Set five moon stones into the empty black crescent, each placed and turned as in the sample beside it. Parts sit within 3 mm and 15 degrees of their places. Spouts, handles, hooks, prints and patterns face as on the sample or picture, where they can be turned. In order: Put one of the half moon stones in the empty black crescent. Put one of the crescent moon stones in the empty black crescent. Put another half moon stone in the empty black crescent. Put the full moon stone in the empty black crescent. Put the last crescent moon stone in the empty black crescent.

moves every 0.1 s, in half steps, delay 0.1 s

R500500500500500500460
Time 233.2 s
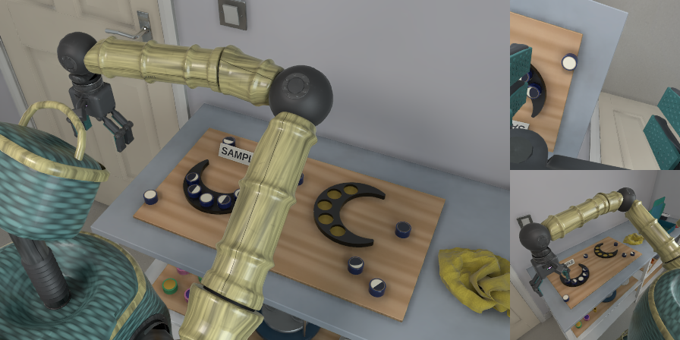C544 R401711498500600499411500546112e512652451

R505502504500500500460
R513504511500500500460
R528514523500498500461
R547526541
R560536552500498500500
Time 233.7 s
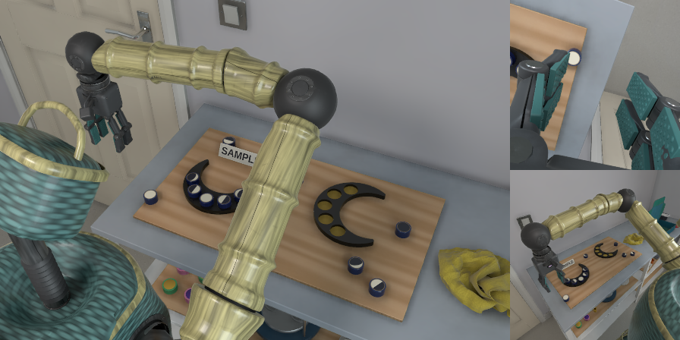C544 R405713501500600499411500545060e514654452

R565542558
R568546559502498499500
R568548559502498499500
R569548561502498499500
R569546561502496499500
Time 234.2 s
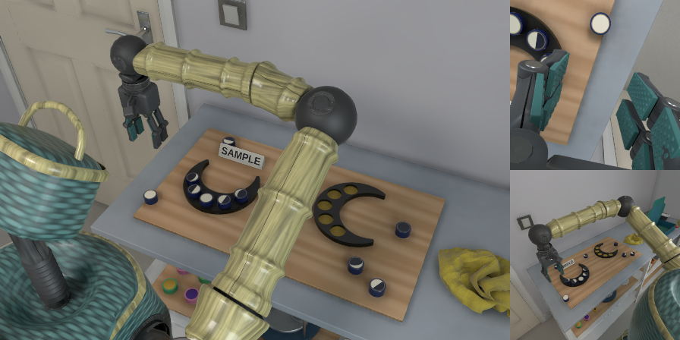C544 R424726518499600499410500544060e524664452

R568546559
R568546559
R568546559502498499500
R568546559
R568548559499498498500
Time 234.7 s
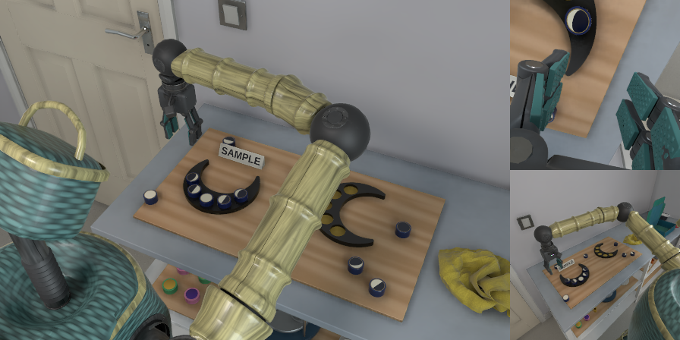C544 R443739534500600500409500542060e531675453

R569548561499498498500
R569548561502498499500
R568544559502498499500
R563542555502498499500
R554538550502498499500
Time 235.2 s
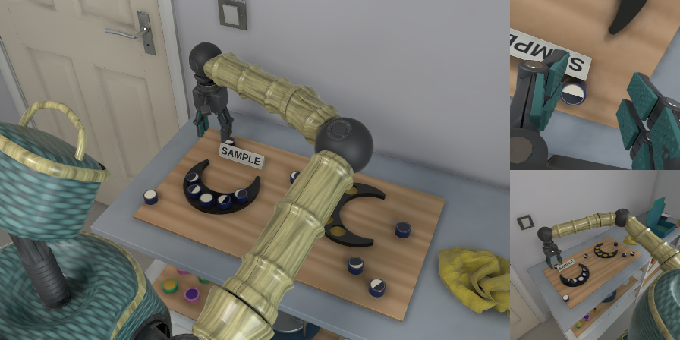C544 R462752551500600499408500540060e534685455

R539528536502498499500
R521514518502498499500
R508504507
hold
hold
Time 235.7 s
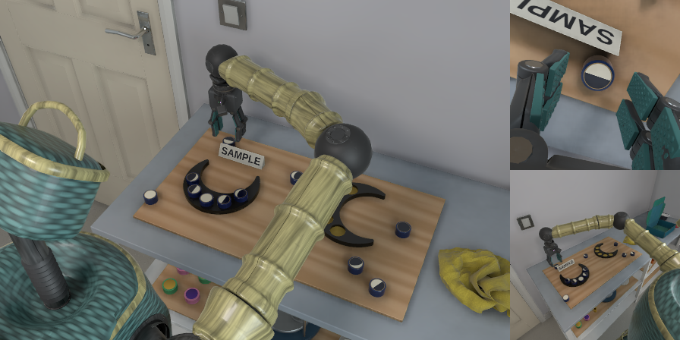C544 R469757557500600500408500538060e534691457

hold
hold
R497508499
R496516500500498500500
R496522500
R496524500
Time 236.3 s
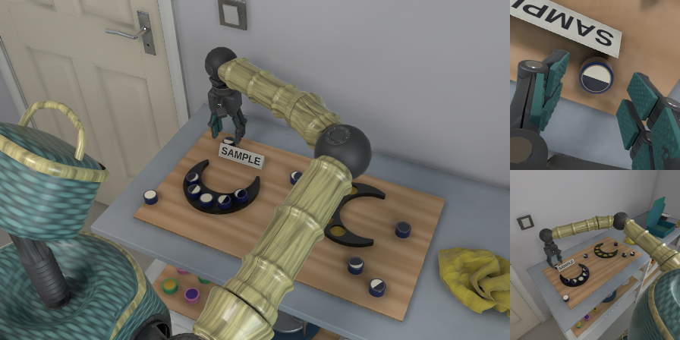C544 R469760557500600500407500538060e534691457

R497522499
R499520498
R500516500
R500512500
hold
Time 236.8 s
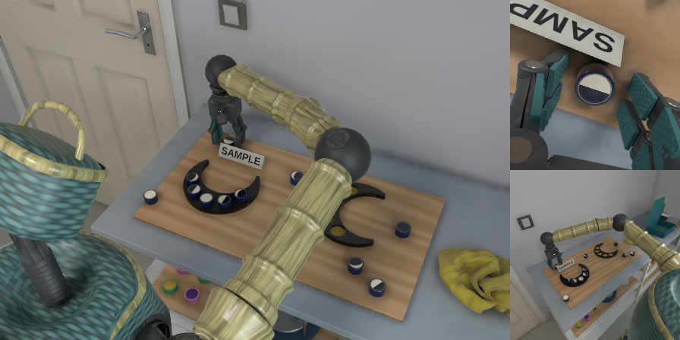C544 R468765557500600500407500538060e534694458

hold
R500500500500500500472
R498500501
hold
hold
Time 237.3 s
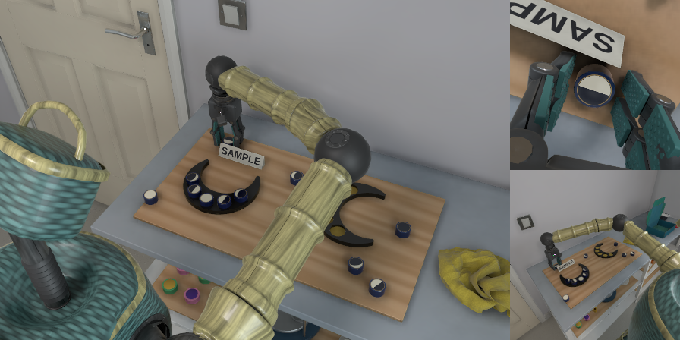C544 R468766557500600500407500538037e534695458

R499500498500500500495
hold
hold
hold
R500490500
R500476500
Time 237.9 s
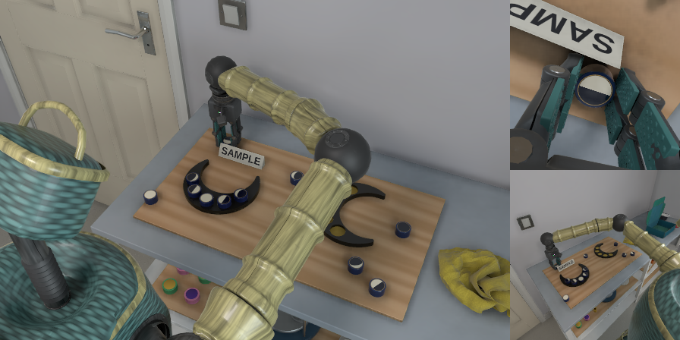C544 R468766557500600500407500538035e534694458

R504456495
R512442489500498500500
R533450473
R554470457500498500500
R573488445500496500500
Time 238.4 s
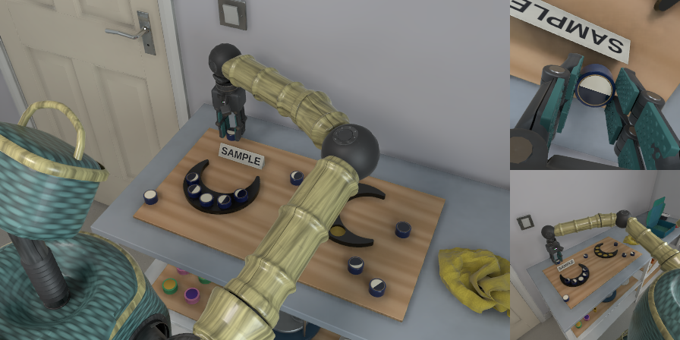C544 R473754553500600500407500537035e538689454

R581496439
R583500435498498501500
R582500433498498501500
R584500432498496501500
R585500434
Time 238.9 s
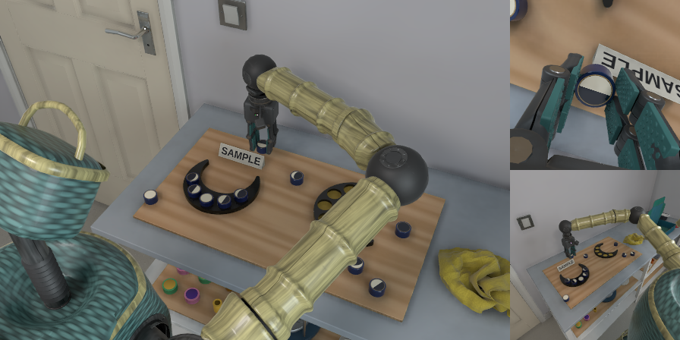C544 R496753536500600501406499534035e557687435

R583500435499498498500e558508421
R583500435499496498500e553510422
R583500435e551512418
R583500435498498501500
R582506433498498501500
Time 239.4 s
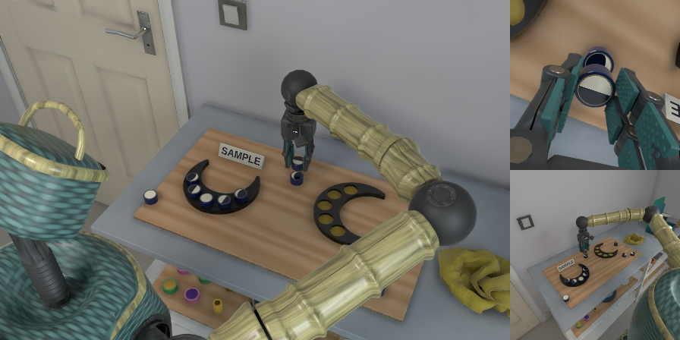C544 R519753518500600501405500531035e573690413

R581510436497496499500
R574512443
R560510452499498498500
R539506470
R519502485500498500500
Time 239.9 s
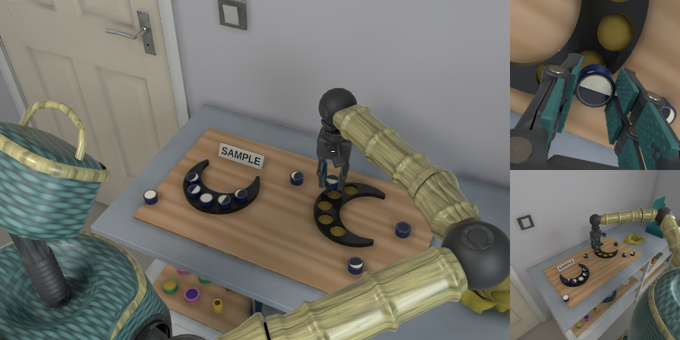C544 R539756502500600500404500529035e582693392

R506500494
hold
hold
R498500501
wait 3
R498498501
hold
hold
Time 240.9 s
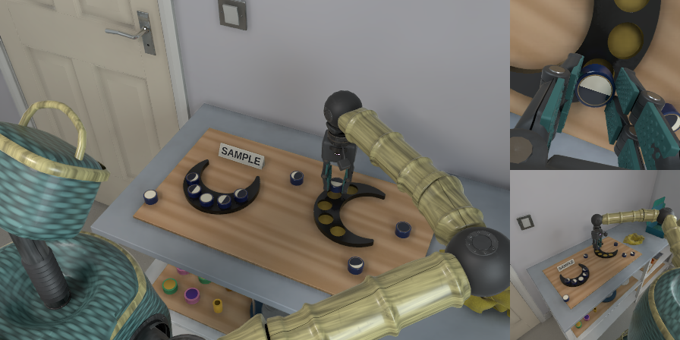C544 R540756501500600500404500528035e583693389

hold
R496504502
R495510503
R494516501
R496518500
R498518501
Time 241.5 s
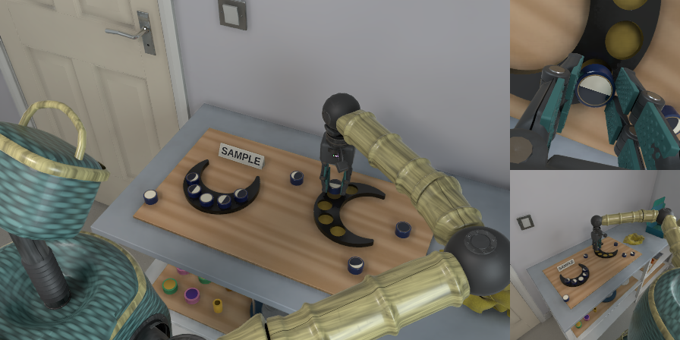C544 R539759502500600500404500528035e583694389

R498518501e502514504
R498518501
R500514500
R500510500
R497506499
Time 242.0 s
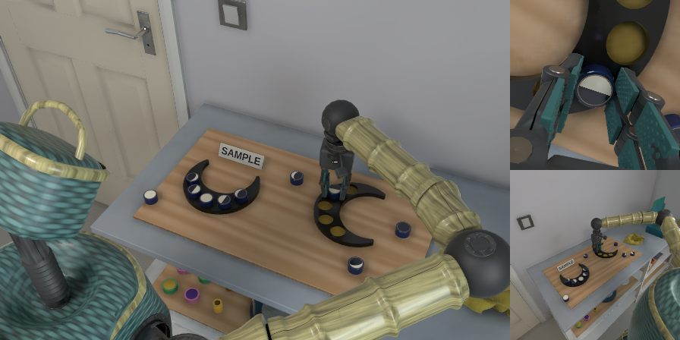C544 R539763502500600500404500528035e584697390

hold
hold
R500500500500500500525
hold
hold
hold
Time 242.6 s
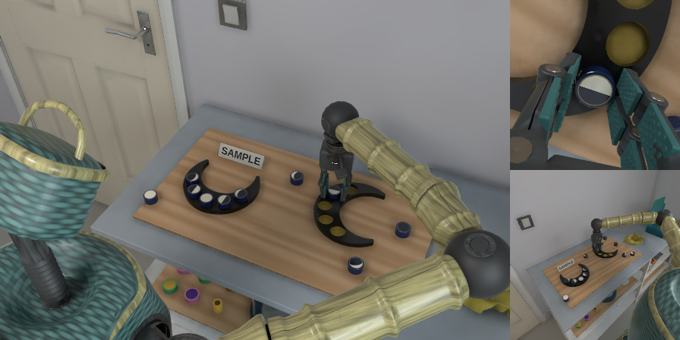C544 R539764502500600500404500528049e584697390

R498498501
R498492501
R496482502
R489468506500502500500
R478458514500506500500
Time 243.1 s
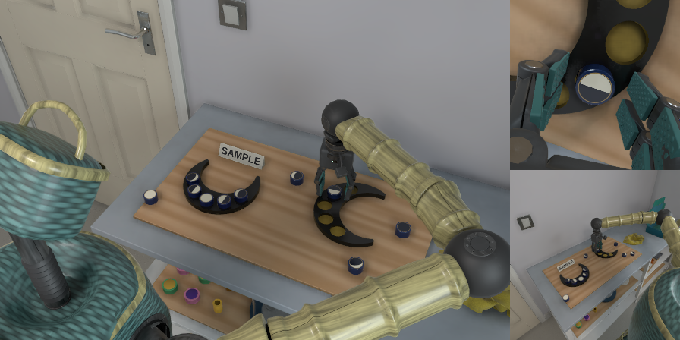C544 R539762502500600500404500528060e584696390

R450468534499512498500
R424488552499516498500
R413504562500516500500e464492585
R416510559500516500500e464500581
R442508540500514500500
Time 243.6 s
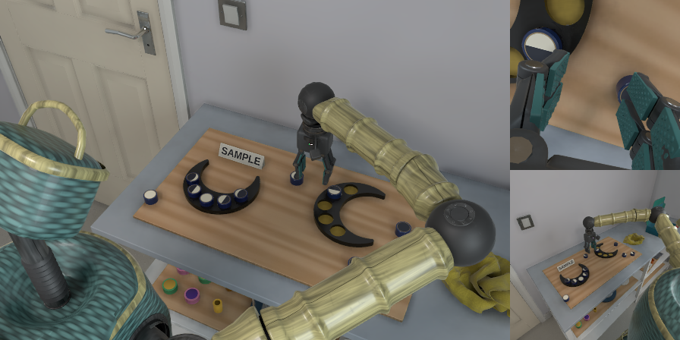C544 R524757512500600500408500539060e577691405

R468504521501508502500
R488500507
hold
hold
R500506500
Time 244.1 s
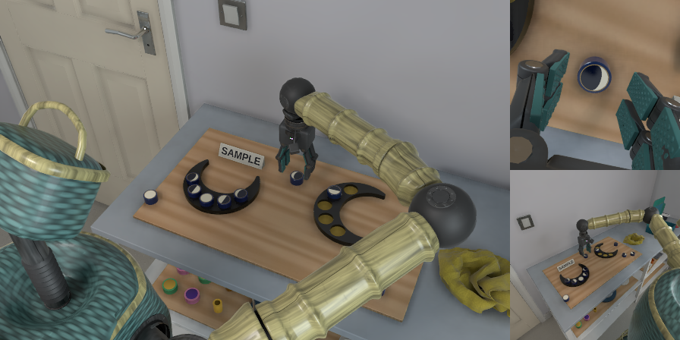C544 R516758518500600500411500545060e573691413

R500512500
R501520502
R500522500
R500522500
R500518500
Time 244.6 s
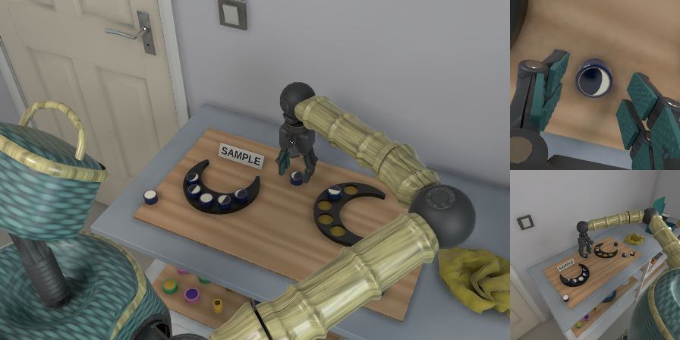C544 R515762518500600500411500545060e573693413

R498514501
R498510501
hold
hold
R500498500502498499472
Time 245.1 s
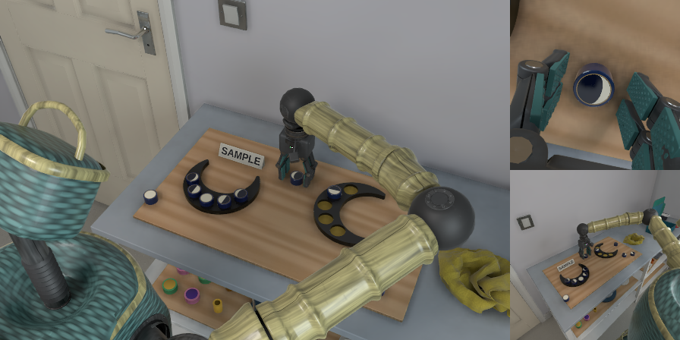C544 R515766518500600500411500545060e573694414

hold
R499500498500500500500
hold
hold
R500500500499500498495
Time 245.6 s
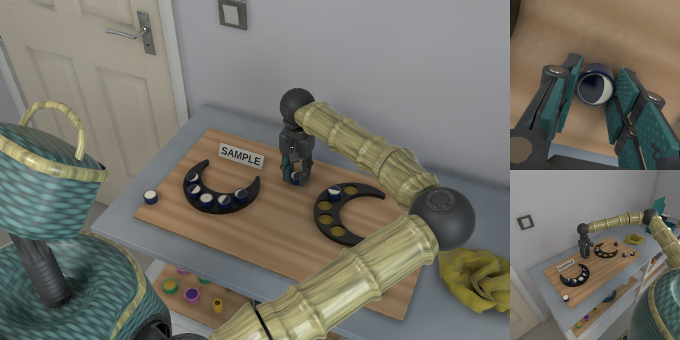C544 R516766518500600500410500544035e574694413

hold
hold
hold
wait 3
R500492500
R502478499
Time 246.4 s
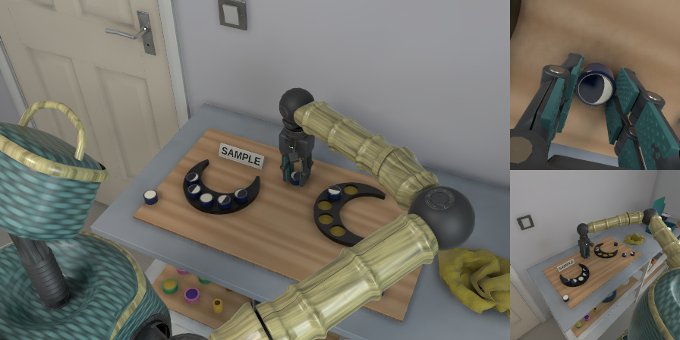C544 R516765518500600500410500544035e573694414

R501456497500504500500
R501440493501512502500
R506450481500522500500
R512468471500530500500
R517486464498534501500
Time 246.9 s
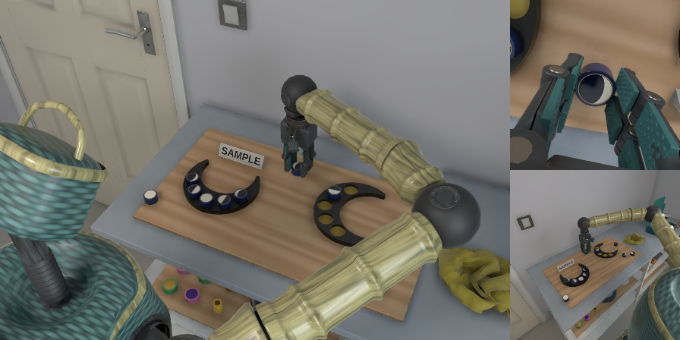C544 R517754515501600500416500555035e574689410

R520496457498536501500
R519500456500538500500
R519500456500538500500e520504453
R519498456500536500500
R520500457500536500500
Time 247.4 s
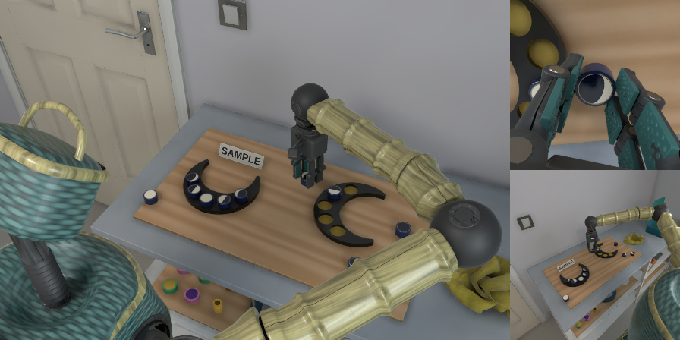C544 R522753504500600500441500581035e578687399

R520500457500536500500
R519500456498538501500
R519500456498536501500
R521498455500536500500
R519498456500536500500
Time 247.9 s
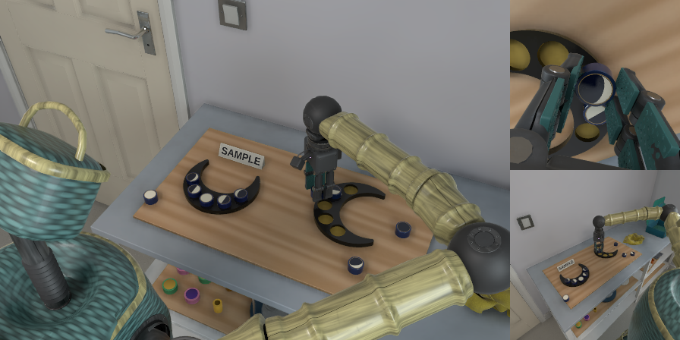C544 R528753491500600500472500596035e583687386

R519500456500536500500
R520502457500538500500
R519502456498538501500
R519504456498536501500e511514453
R520508457500536500500
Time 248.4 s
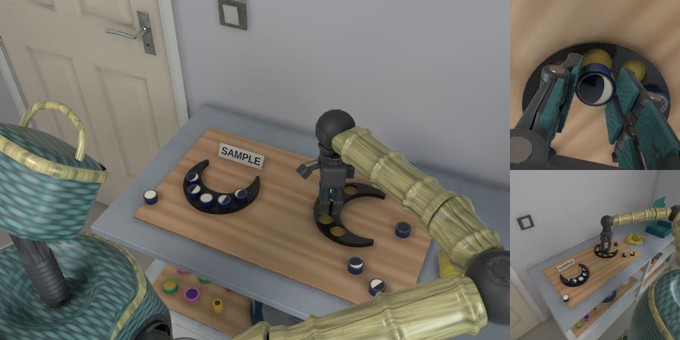C544 R534754479500600500508500600035e586688372

R518510461500536500500
R513510466500534500500
R509506479500524500500
R504504491498514501500
R501502497
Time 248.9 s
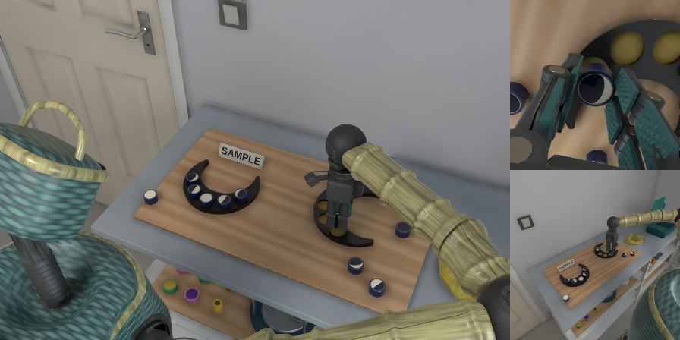C544 R538756471500600501535500594035e588691361

R499500498499502498500
hold
R498498501
hold
hold
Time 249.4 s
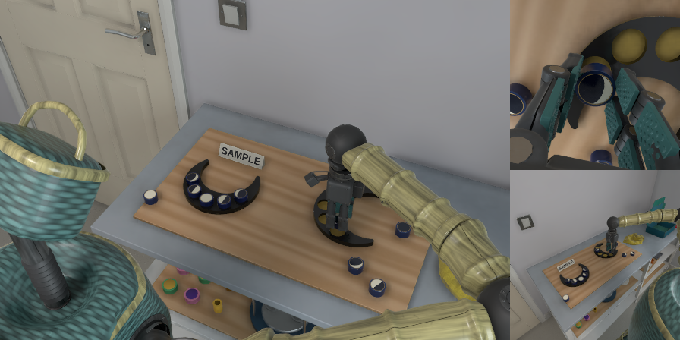C544 R538756470500600500537500593035e588691361

hold
R498498501
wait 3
R499504498
R499510498
R499516498
R499518498
R500520500
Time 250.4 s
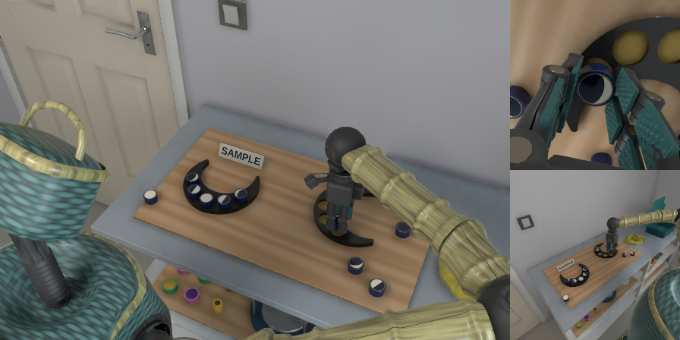C544 R538758470500600500537500593035e588692361

R500518500
R498516501501500502500
R498514501
R500512500
R498508501
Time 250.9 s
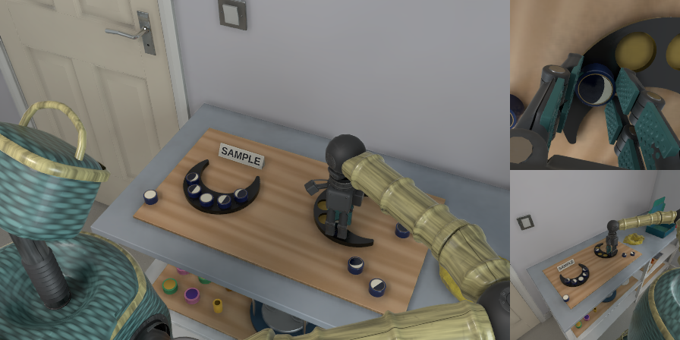C544 R538763470499600500537500593035e588693361

hold
hold
R500500500
hold
hold
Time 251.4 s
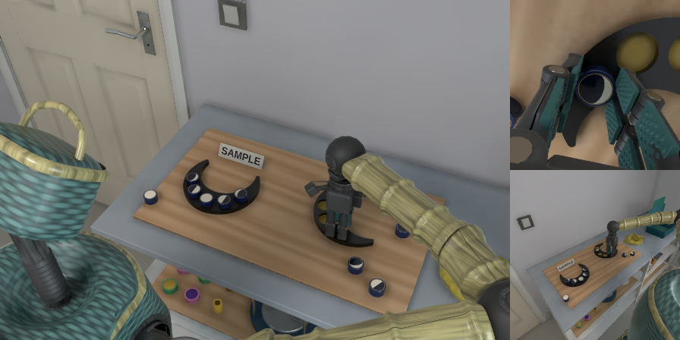C544 R538764470499600500537500593035e588694361

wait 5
R500500500500500500525
hold
hold
hold
R498496501
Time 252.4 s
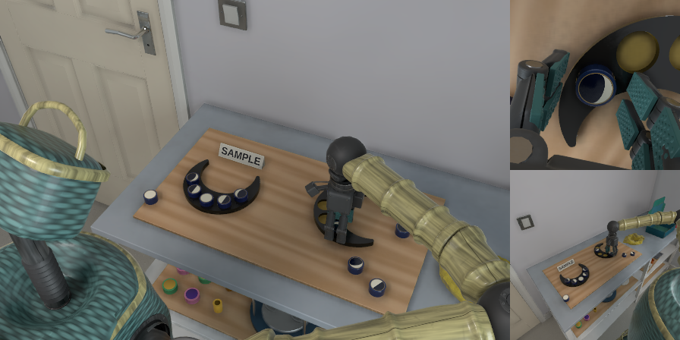C544 R538764470499600500537500593060e588694361

R498492501
R497484499
R501466493499498498500
R506456481
R515464456500494500500
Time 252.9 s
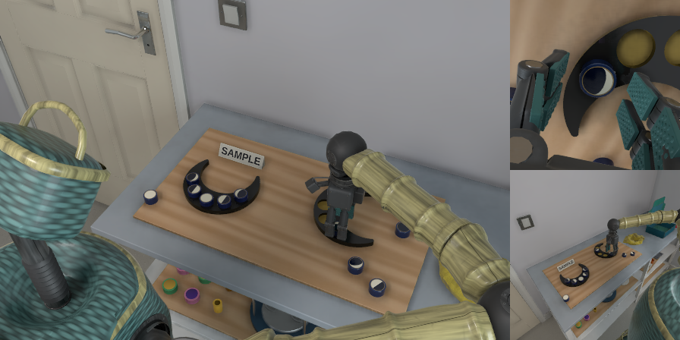C544 R539759469500600500536500593060e588692360

R525480432500490500500
R535492413500490500500
R539500404500490500500
R539508400500490500500
R538512401498490501500
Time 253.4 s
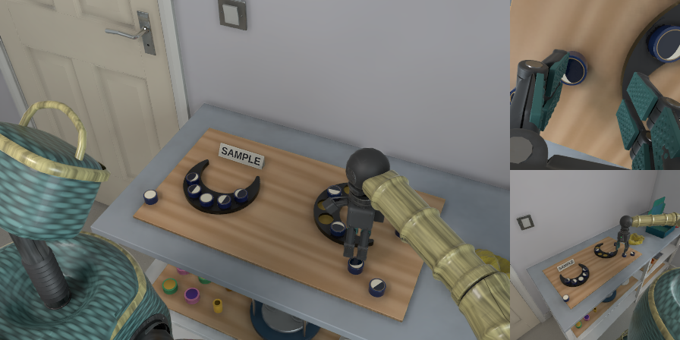C544 R547755448500600501528499596060e588698337

R534514411497490499500
R527512427497490499500
R517508455
R508504477497496499500
R503502494
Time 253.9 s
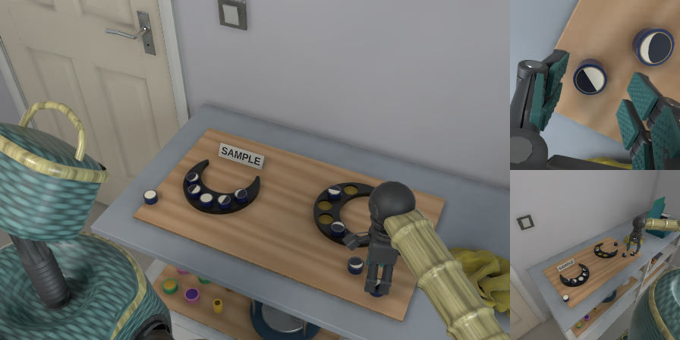C544 R555758429499600501521499598060e585711313

hold
hold
hold
R500506500500500500490
R500512500
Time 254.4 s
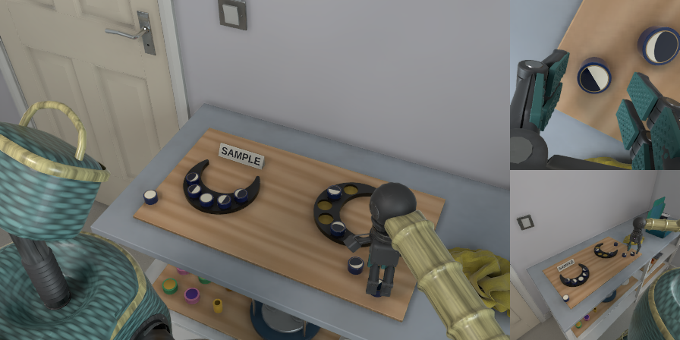C544 R555758428500600500520500598060e584712312

R500518500
R498520501
R497520499
R499518498
R500514500
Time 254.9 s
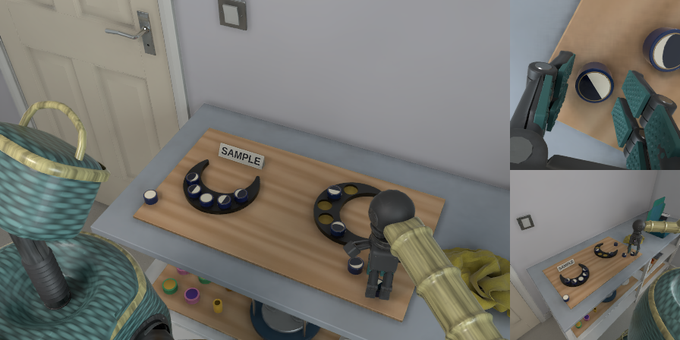C544 R555764428500600500520500598050e584713312

R499510503
R498504501
hold
R500498500500502500482
hold
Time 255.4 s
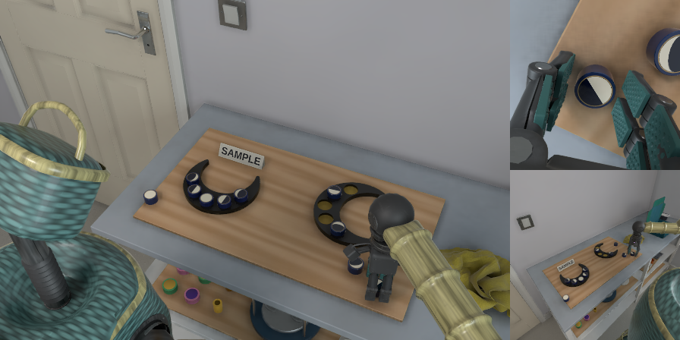C544 R555765428500600500520500598050e584713311

hold
hold
R498498501502500499495
hold
hold
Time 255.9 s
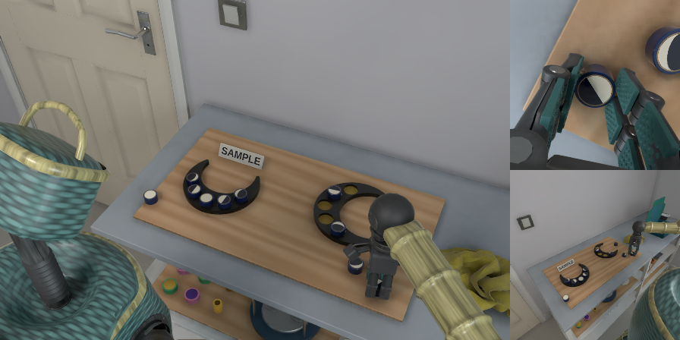C544 R555765428500600501520499598035e584713311

hold
R498490501
R498478501
R496458505498504501500
R493446513497510499500
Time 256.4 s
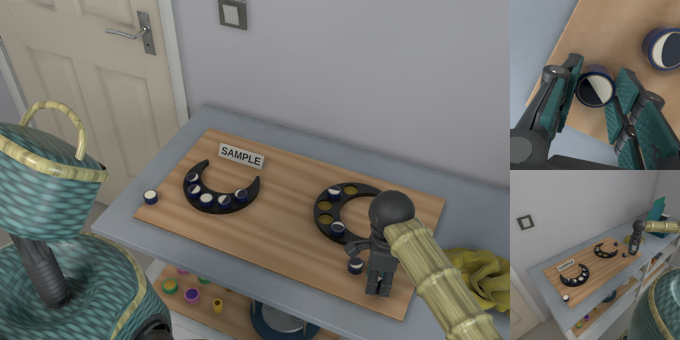C544 R555762428500600501521499598035e584713311

R484454534499522498500
R475470554500532500500e515464562
R467486570500536500500
R465496578500538500500
R462500582502536499500
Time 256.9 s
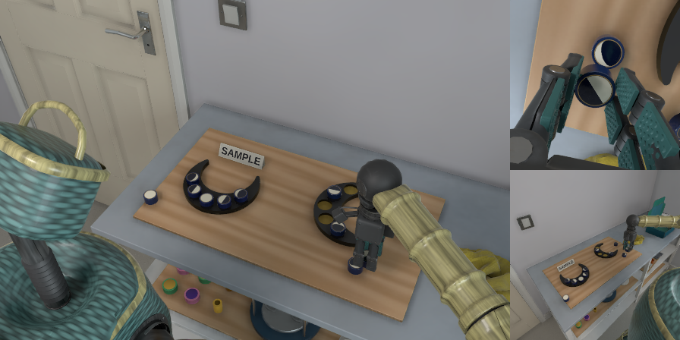C544 R549753441500600499546501589035e587704326

R461500584503536501500
R463500583503538501500
R462502582503538501500
R462506582502538499500
R464508581502538499500e489474594
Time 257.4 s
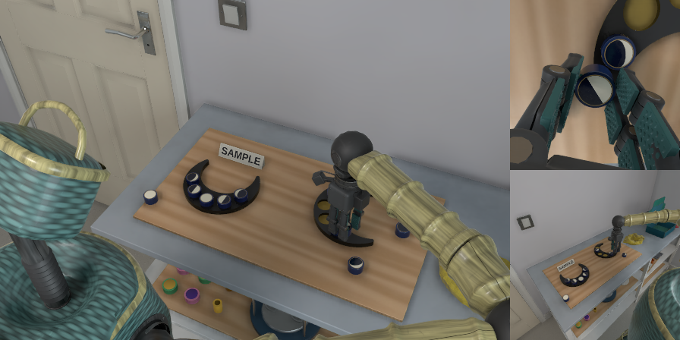C544 R539754464500600499574500567035e588691352

R467510574503538501500e489482581
R471510561503534501500e488488567
R480506540502526499500
R491502521502516499500
hold
